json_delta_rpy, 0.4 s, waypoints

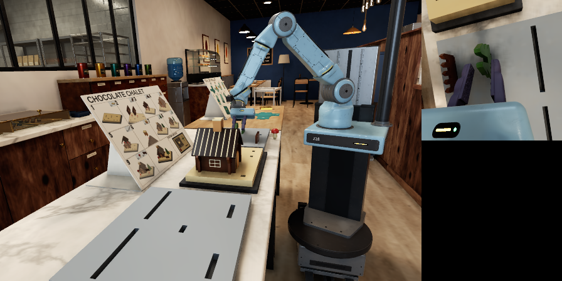R 491 -303 898, 66 25 -71, 35 -94 0, 30. Base. Camera 1379 256 1132, -76 -59 -27, -60 80 -5

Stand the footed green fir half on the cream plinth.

{"arm": {"position": {"x": 8.3, "y": 8.9, "z": -10.0}}, "base": {"forward": -0.1, "left": 0.0, "turn_left": 0.0}}
